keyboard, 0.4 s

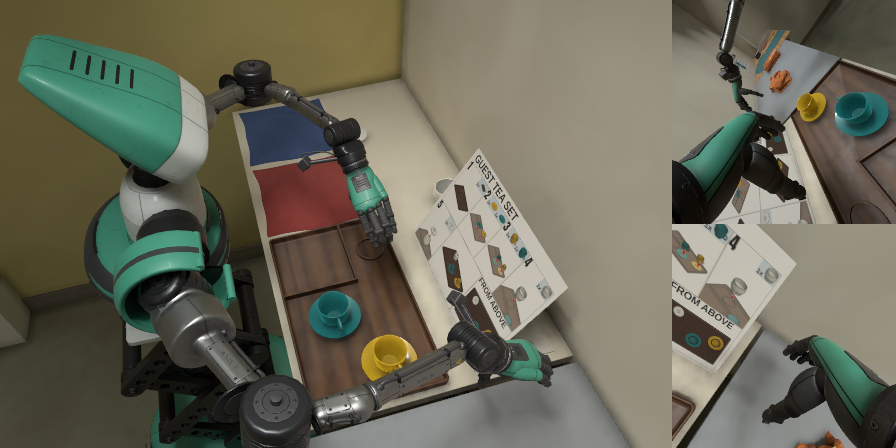R 274 972 471, 1 100 1, 97 -1 26, 90, tips 15 -6 124, 21 99 126, 4 99 125, -13 99 122, -28 100 105. L 33 933 814, 27 96 -8, -20 14 97, 90, tips 15 6 124, 21 -99 126, 4 -99 125, -13 -100 122, -28 -100 105. Base. Camera 1142, -4 75 66, 100 5 0

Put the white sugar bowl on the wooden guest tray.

L> d21 f2 w72 k3 q16 j1 x1
